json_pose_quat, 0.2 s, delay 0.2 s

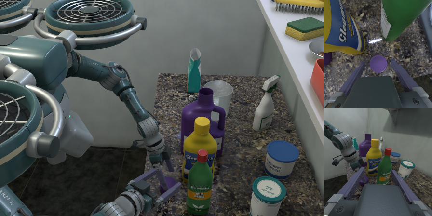R 377 96 235, 38 89 -26, 92 -39 0, 80. L 352 258 68, 31 0 -95, 0 -100 0, 78. Camera 538 -599 1007, -19 79 -58, 97 24 0
{"right": {"position": [0.377, 0.096, 0.235], "rotation": [0.337, -0.662, -0.438, -0.507], "gripper": 0.080}, "left": {"position": [0.352, 0.258, 0.068], "rotation": [0.002, 0.988, -0.001, 0.157], "gripper": 0.078}}

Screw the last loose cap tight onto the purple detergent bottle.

{"left": {"position": [0.352, 0.258, 0.052]}}
